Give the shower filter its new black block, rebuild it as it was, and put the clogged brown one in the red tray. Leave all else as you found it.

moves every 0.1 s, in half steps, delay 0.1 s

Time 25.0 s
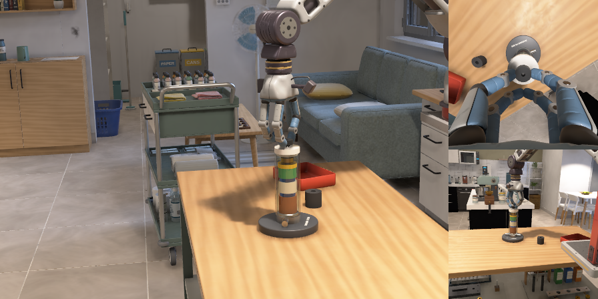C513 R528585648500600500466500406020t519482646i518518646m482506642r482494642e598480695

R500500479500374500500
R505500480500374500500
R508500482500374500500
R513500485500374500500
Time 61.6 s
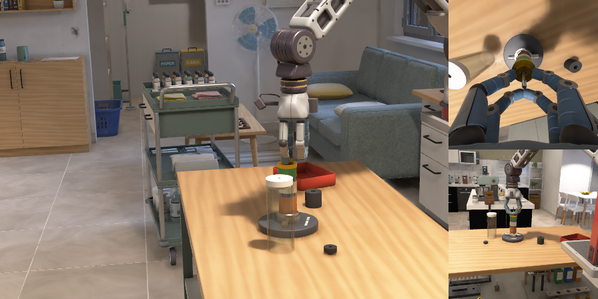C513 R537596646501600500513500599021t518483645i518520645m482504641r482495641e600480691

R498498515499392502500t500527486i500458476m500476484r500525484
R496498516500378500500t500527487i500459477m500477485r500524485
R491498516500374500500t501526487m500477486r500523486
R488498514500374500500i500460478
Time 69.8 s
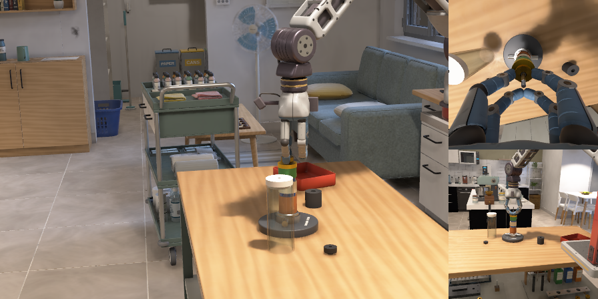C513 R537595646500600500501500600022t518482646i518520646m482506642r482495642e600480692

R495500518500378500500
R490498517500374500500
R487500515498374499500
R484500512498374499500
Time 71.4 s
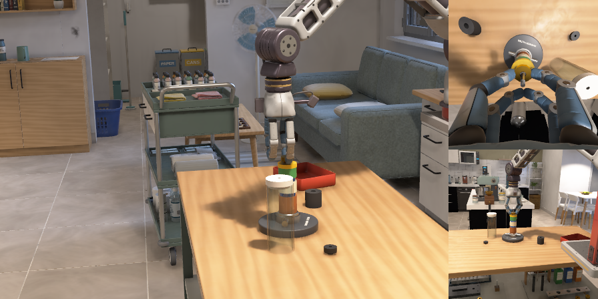C513 R528595645500600500530500405022t518481647i518519647m482506642r482495642e596485691

R510500483500374500500
R512500486500374500500
R515500490500374500500
R517500494500374500500
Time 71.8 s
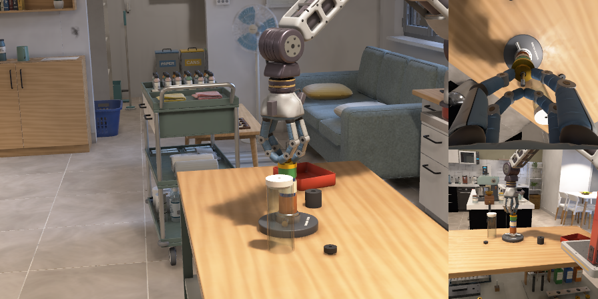C513 R530595642500600500592500461022t518481647i518519647m482506642r482495642e597485690

R520500498500374500500
R518500501500384500500
R511500501500424500500
R504500500500468500500
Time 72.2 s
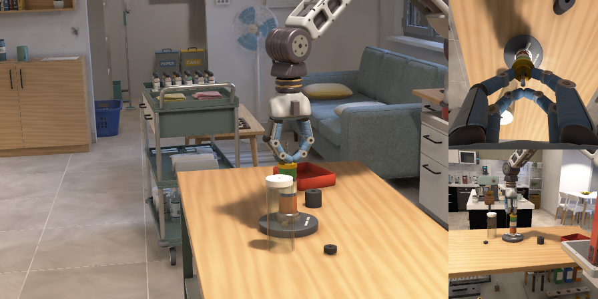C513 R534595642500600500594500534022t518481647i518519647m482506642r482495642e599483690

R500500500
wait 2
Rt500509497i501487496m500495498r500505498
R498500499500502500500t500499500i500499500m500499500r500501500
Ri500501500m500501500r500499500
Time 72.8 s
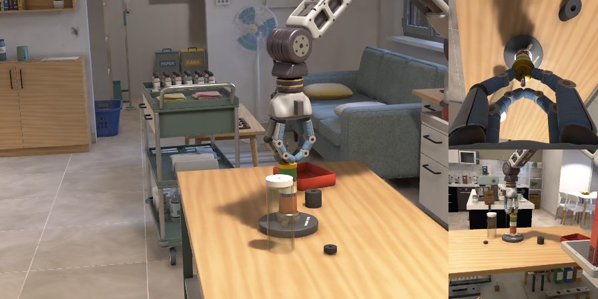C513 R534595642500600500593500536023t518481647i518520647m482507643r482494643e599483690

R498500499500504500500
R498500499500514500500t500499500m500501500r500499500
R496500500500528500500i500500499r500499500
R491500500500552500500t500495499i500504499m500505500r500495500
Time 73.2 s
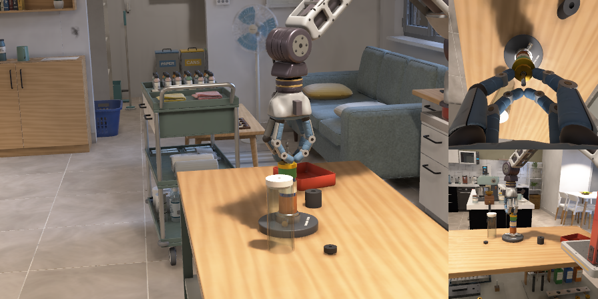C513 R533595642500600500596500527027t518479647i518522647m482508643r482493643e599483690

R488502500500576500500t500492499i500508499m500514502r500485502
R486502501500600500500t500492500i500509499m500517503r500482503
R484500504500614500500t500496501i500505500m500514503r500485503
R484500507500622500500i500500501m500509502r500491502
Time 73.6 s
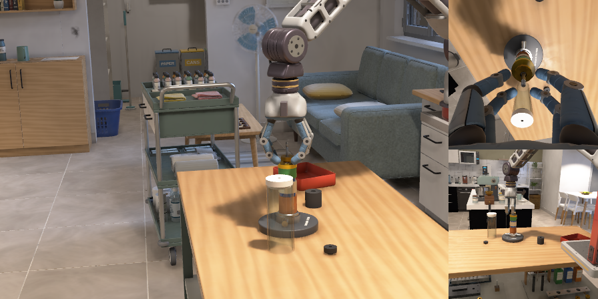C513 R530595642500600500593500464043t518471647i518530646m482524645r482476646e597485690

R487500511500624500500t500501500
R488500514500624500500i500498500
R490498517500624500500r500499500
R495500518500626500500r500499500
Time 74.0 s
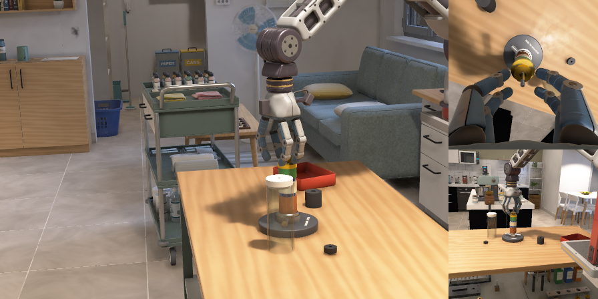C513 R528595645500600500534500406041t518472647i518528647m482528646r482472647e596485691

R499500518499626502500
R503500518500624500500
R508500518500624500500
R510500515500624500500
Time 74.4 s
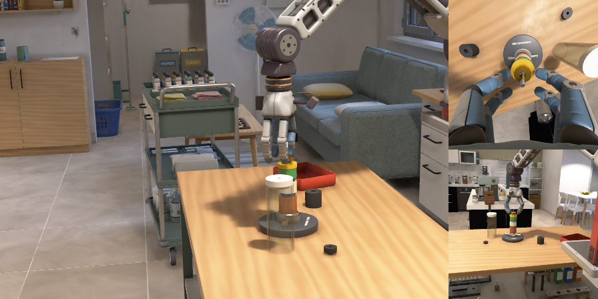C513 R528595649500600500450500413040t518472647i518528647m482528646r482472647e596483693

R514500512500624500500
R516500509500624500500
R518500508500624500500
R520500502500624500500
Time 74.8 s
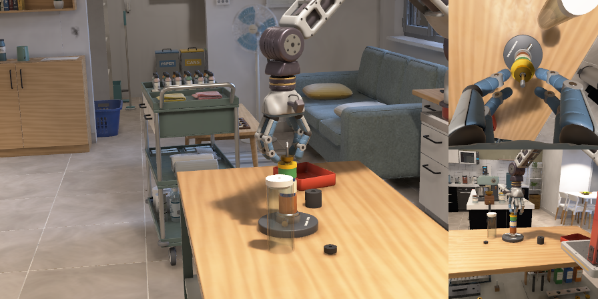C513 R531595651500600500402500481040t518472647i518528647m482528646r482472647e598480694

R520500497500624500500
R518500492500624500500
R517500491500624500500
R512500486500624500500
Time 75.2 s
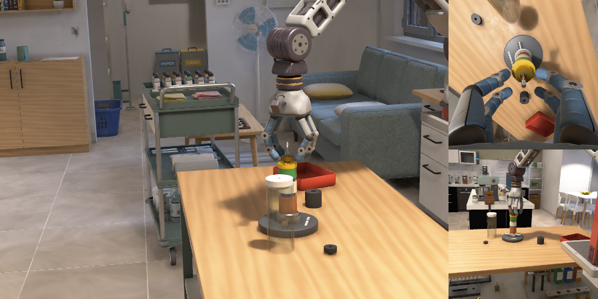C513 R535595650500600500421500562040t518472647i518528647m482528646r482472647e600479694

R510500487500618500500
R506500490500578500500
hold
hold
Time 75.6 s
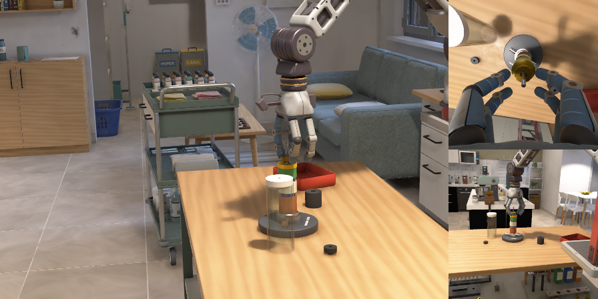C513 R537595648500600500466500594040t518472647i518528647m482528646r482472647e600479693

R500500500500500500500
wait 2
R501500503500498500500t500504500i500497500m500497500r500504500
Rt500507500i500493500m500494500r500507500
R501498503500498500500t500510500i500490500m500490500r500510500
R500500500500496500500t500505500
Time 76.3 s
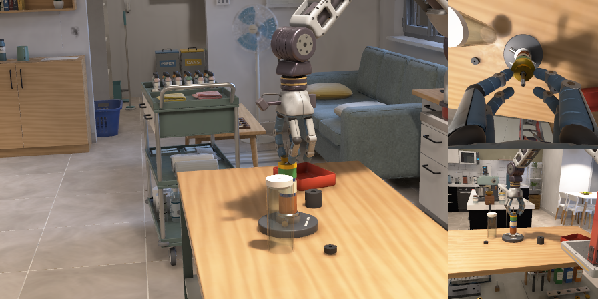C513 R537595648500600500465500594028t518479647i518522647m482523646r482478647e600478693

Rt500505498i500493498m500493498r500507498
R500500500500496500500t500510496i500486494m500488495r500513495
R499500502500492500500t500515493i500478490m500481491r500519491
R499500502500484500500t500515494i500478491m500484493r500516493
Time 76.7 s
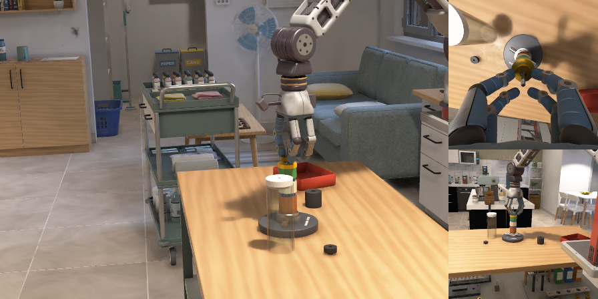C513 R537595648500600500462500592023t519481646i518519646m482508642r482492642e600478693

R497500505500464500500t500516494i500477491m500490496r500511496
R495498509500440500500r500508497
R491498511500410500500
R487498511500388500500m500492497
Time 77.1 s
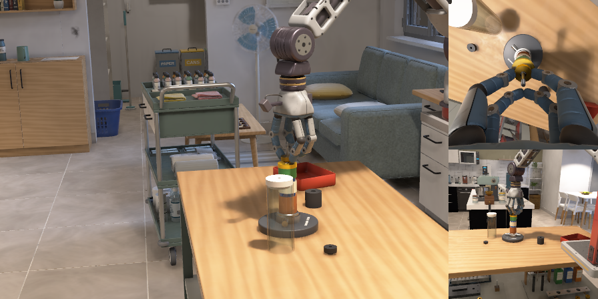C513 R536595650500600500429500571022t519482646i518520646m482506641r482495641e600478694

R483500509500376500500
R481498505500372500500
R481498501500372500500
R481500496500372500500
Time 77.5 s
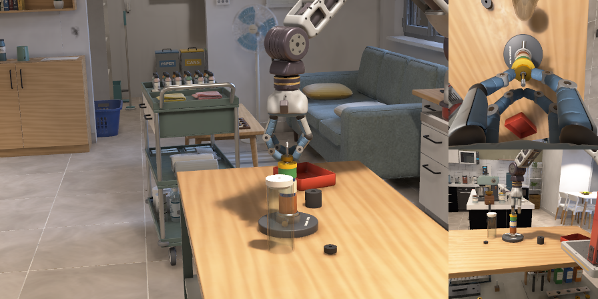C513 R532595651500600500400500492022t519482646i518520646m482506642r482495642e598480694

R483500493500372500500
R484500488500372500500
R487498486500372500500
R491498483500372500500
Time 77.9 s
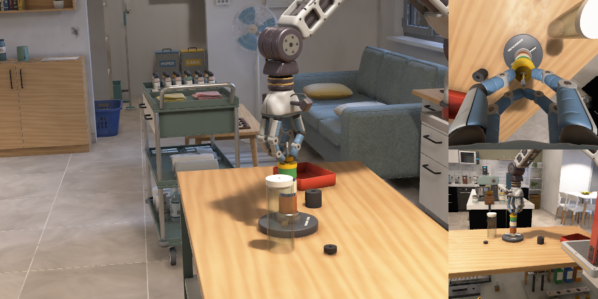C513 R529595649500600500443500418022t519482646i518520646m482506642r482495642e596483694

R495498481500372500500
R500500479501372498500
R505500480501372498500
R508500482500372500500
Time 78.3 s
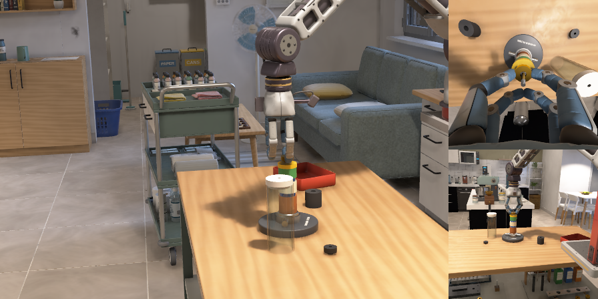C513 R528595646500600500527500404022t519481646i518519646m482506642r482495642e596485691

R512498484500372500500
R515498486500372500500
R518500489500372500500
R520498493500372500500
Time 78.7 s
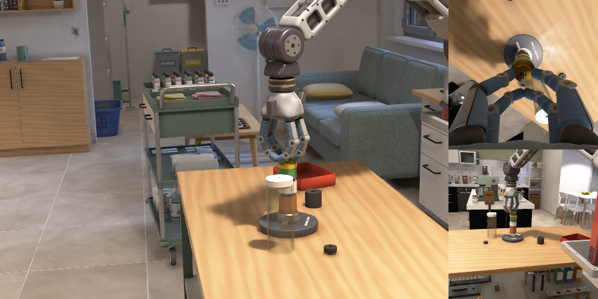C513 R530595642500600500591500460022t519481646i518519646m482506642r482495642e597484690

R522500498501372498500
R520500502501380498500
R512500502500422500500
R506500501500468500500
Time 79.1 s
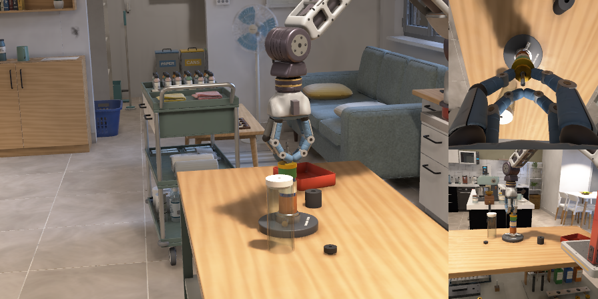C513 R534595642500600500594500534022t519481646i518519646m482506642r482495642e599482690

R502500501500494500500
hold
hold
R500500500500502500500t500508497i500488496m500496498r500504498
R500500500500504500500t500501500i500499500m500499500r500501500
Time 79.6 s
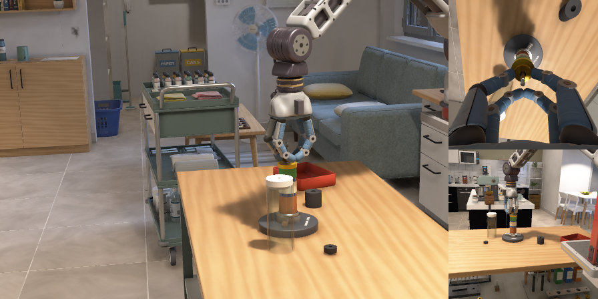C513 R534595642500600500593500537022t519481646i518519646m482506642r482494642e599482690

Rt500499500i500501500m500501500r500499500
R500500500500506500500
R497500501500514500500t500500499i500501500m500501500r500499500
R496500500500528500500t500499500m500501500r500499500
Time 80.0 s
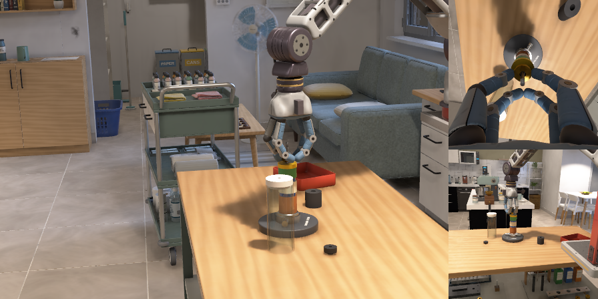C513 R534594642500600500594500534026t519479647i518521646m482508642r482493642e599482690

R491500500500552500500t500496500i500504500m500505501r500495501
R488500498500576500500t500491500i500508500m500515503r500485503
R483500502500600500500m500517503r500483503
R484500504500614500500t500497500i500504500m500514503r500486503
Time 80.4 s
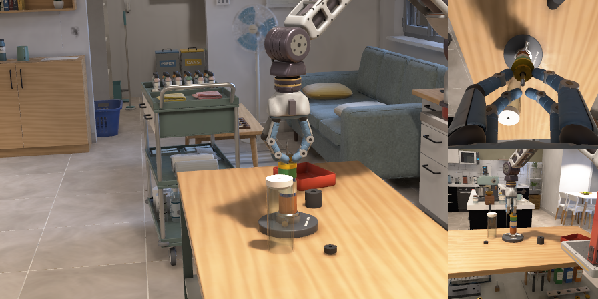C513 R532594642500600500600500494038t519472646i518526647m482516644r482484644e598484690

R483500509500622500500m500508502r500491502
R487500511500624500500m500504501
R489500515500626500500t500501500
R491500516500624500500
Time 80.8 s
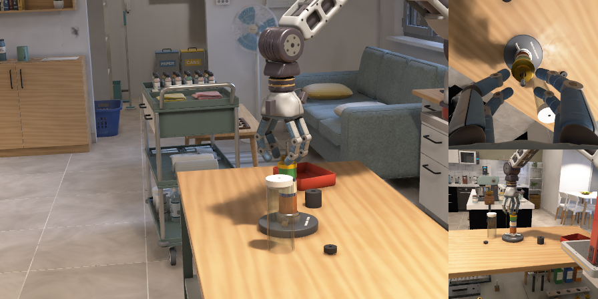C513 R529594644500600500562500421041t519471646i518528647m482527646r482473646e596485691

R495500518500624500500m500501500r500499500
R498500520500624500500
R503498518500624500500
R506500517500624500500
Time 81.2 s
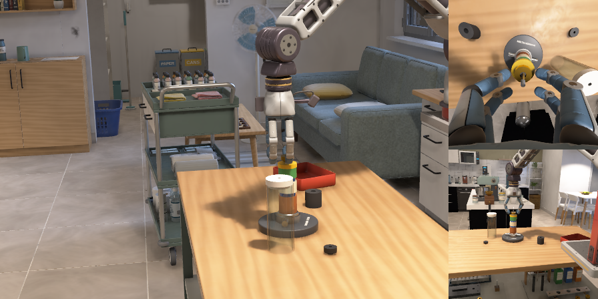C513 R528594648500600500481500402041t519471646i518528647m482528646r482472647e596483693

R510500515500624500500
R514500512500624500500
R516500509500624500500
R518500505500624500500
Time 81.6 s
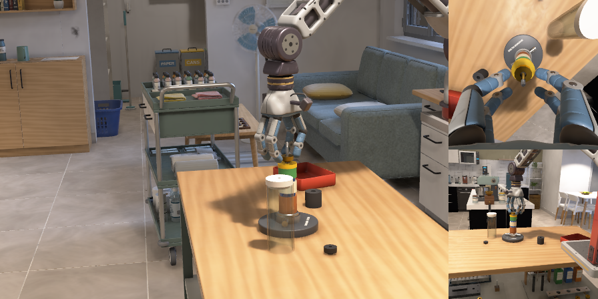C513 R530594650500600500413500450041t519472646i518528647m482528646r482472647e597481694

R518500501500626500500
R520500497500626500500
R517500494500624500500
R517500491500624500500
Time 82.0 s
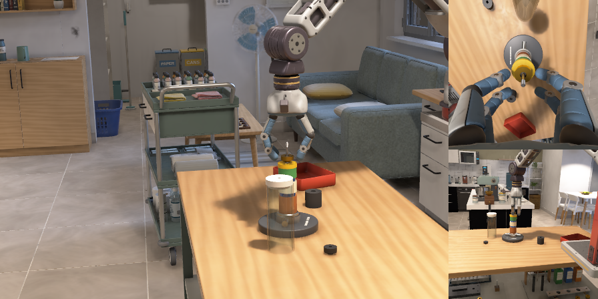C513 R534594651500600500406500534041t519472646i518528647m482528646r482472647e599479694

R514500487500624500500
R511500485500616500500
R506500490500576500500
R502500497500532500500
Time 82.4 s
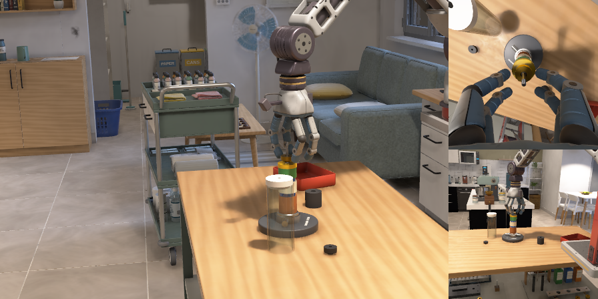C513 R536594648500600500460500592041t519472646i518528647m482528646r482472647e600478693

R500500500500506500500
hold
hold
R502500501t500503500i500497500m500497500r500503500
R502502501500498500500t500507500i500493500m500494500r500507500
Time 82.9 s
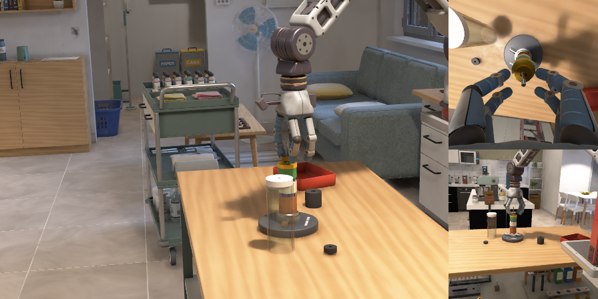C513 R537594648500600500466500594040t519472646i518528647m482528646r482472647e600478693

R501502503500496500500t500509500i500490500m500491500r500510500
Rt500510500i500489500m500489500r500511500
R500500500500496500500t500504499i500494498m500495499r500506498
R500500500500496500500t500508497i500488495m500489496r500511496
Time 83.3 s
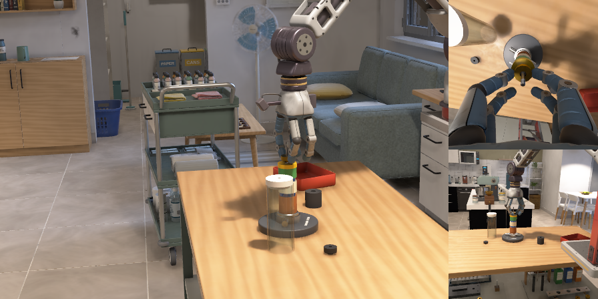C513 R537595648500600500464500593024t519480647i518520647m482518646r482482647e600478693

R499500502500492500500t500514494i500479491m500483492r500517492
R499498502500486500500t500514494i500478491m500484493r500516493
R497498505500464500500t500517494i500476490m500488495r500512495
R495498509500440500500
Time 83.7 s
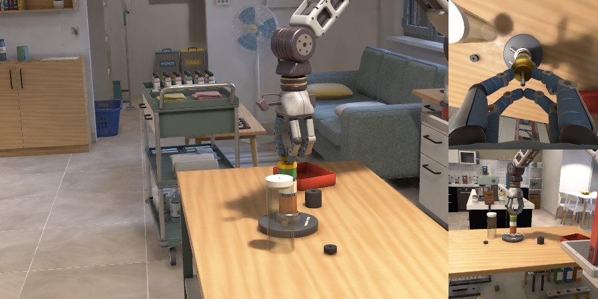C513 R537595649500600500457500590022t519481646i518519646m482506641r482494641e600478693

R491498511500412500500
R487498511500392500500
R483498509500380500500
R483498506500378500500
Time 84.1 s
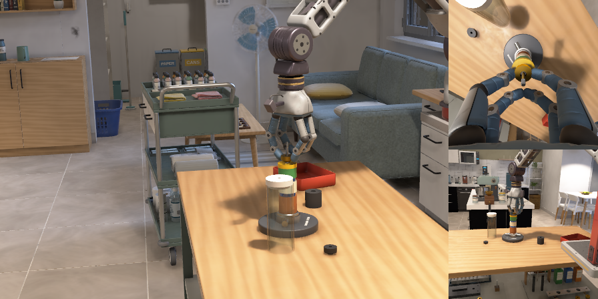C513 R535595651500600500412500547022t519481646i518519646m482506641r482495641e599479694

R481498501500378500500
R481498496500378500500
R483498493500376500500
R484500491498376499500
